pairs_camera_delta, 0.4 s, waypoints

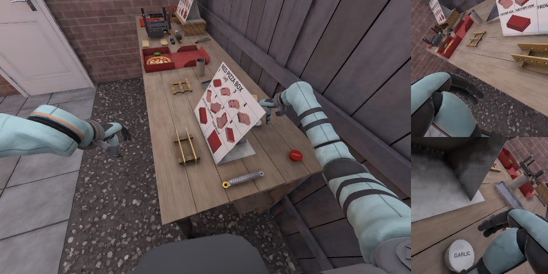R 252 -94 709, -1 63 78, -61 -62 49, 76, tips 13 -5 105, 18 84 105, 3 84 105. L -245 29 456, -2 63 77, 0 77 -63, 54, tips 13 -6 104, 18 -73 105, 3 -73 105. Base. Head -8 44. Camera 552, 2 -63 -77

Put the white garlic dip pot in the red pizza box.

R: position x=-4 y=+9 z=+38 rotation rx=+0.0 ry=+0.0 rz=+0.1 grip=+1 thumb thumb_x=+0 thumb_y=+0 thumb_z=+0 index index_x=+0 index_y=+0 index_z=+0 middle middle_x=+0 middle_y=+0 middle_z=+0 | L: position x=+0 y=+0 z=+0 grip=-1 thumb thumb_x=+0 thumb_y=+0 thumb_z=+0 index index_x=+0 index_y=+0 index_z=+0 middle middle_x=+0 middle_y=-1 middle_z=+0 | base forward=+0 left=+0 turn_left=+0.0
